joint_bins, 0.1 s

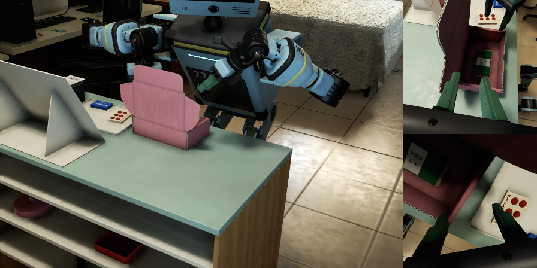R joints 135 24 -82 101 100 -100 34, 490 -74 96, 0 0 -100, 70 -72 1, 67. L joints 124 53 -59 98 118 -82 -42, 537 186 209, 10 -69 -71, -99 0 -14, 30. Torso joints 258. Base. Camera 1739 851 726, -78 -44 -44, -50 86 3

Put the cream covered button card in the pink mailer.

128 135 128 133 128 128 140 169 128 128 128 128 128 128 128 70 128 128 128 128
